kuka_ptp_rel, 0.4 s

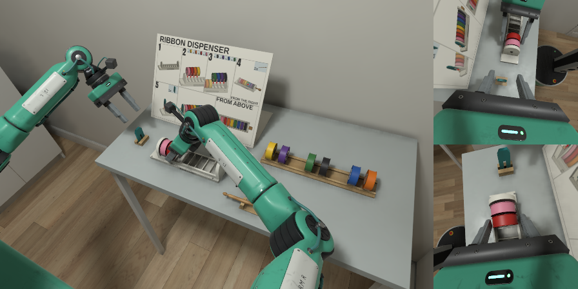R joints 59 4 -64 79 -110 71 -28, 598 180 42, 0 59 -81, 100 1 1, 65. L joints 47 51 -30 88 -83 97 -63, 613 342 132, 0 -60 -80, -100 0 0, 50. Torso joints 631. Base. Camera 150 -261 695, 58 37 -73, 45 -89 -9

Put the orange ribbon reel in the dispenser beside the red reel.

R: PTP_REL {A1 3.08, A2 1.86, A3 1.89, A4 3.37, A5 2.56, A6 3.53, A7 2.12}
L: PTP_REL {A1 0.02, A2 -0.02, A3 -0.02, A4 0.04, A5 -0.02, A6 0.00, A7 0.06}
